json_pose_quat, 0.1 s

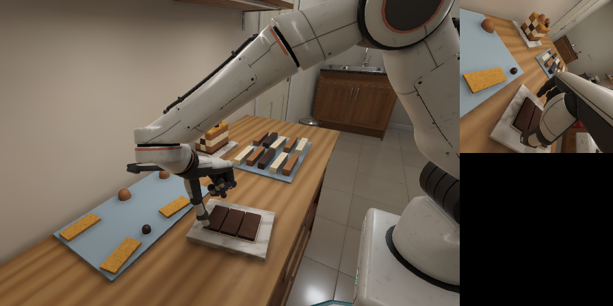R 560 101 70, -27 -7 -96, 21 -98 1, 71, tips 21 3 177, 21 129 178, 9 62 102, -14 60 88, -31 55 79. Base. Camera 261 506 509, 46 -75 -47, -85 -52 -1
{"arm": {"position": [0.560, 0.101, 0.070], "rotation": [0.020, 0.985, 0.105, -0.138], "gripper": 0.071, "thumb": [0.021, 0.003, 0.177], "index": [0.021, 0.129, 0.178], "middle": [0.009, 0.062, 0.102], "ring": [-0.014, 0.060, 0.088], "little": [-0.031, 0.055, 0.079]}, "base": [0.000, 0.000, 0.000]}

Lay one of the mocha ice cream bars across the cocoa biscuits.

{"arm": {"position": [0.560, 0.101, 0.085], "rotation": [0.021, 0.984, 0.105, -0.140], "middle": [0.009, 0.062, 0.105], "ring": [-0.014, 0.060, 0.090], "little": [-0.030, 0.054, 0.082]}}
